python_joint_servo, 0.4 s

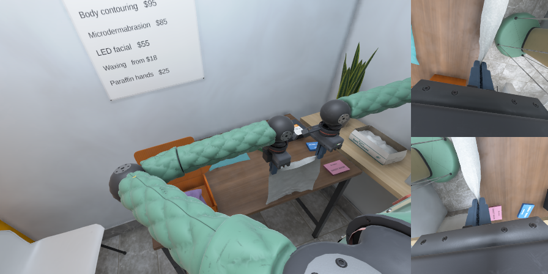R joints 78 64 -94 142 74 -85 -6, 475 -231 235, 0 0 -100, 100 -8 0, 2. L joints 71 30 -87 131 74 -96 5, 494 -20 236, -1 0 -100, -100 8 1, 2. Torso joints 811. Base. Camera 100 354 856, 74 -22 -64, -38 -92 -12
right.servo_j([1.361, 1.109, -1.647, 2.477, 1.299, -1.484, -0.103])
right.gripper.move(0.002)
left.servo_j([1.244, 0.520, -1.511, 2.282, 1.285, -1.675, 0.086])
left.gripper.move(0.002)
torso.move(0.811)
base.move(0.000, 0.000, 0.000)

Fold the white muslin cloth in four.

right.servo_j([1.353, 1.088, -1.685, 2.401, 1.267, -1.441, -0.147])
right.gripper.move(0.006)
left.servo_j([1.222, 0.527, -1.530, 2.216, 1.240, -1.636, 0.018])
left.gripper.move(0.000)
torso.move(0.810)
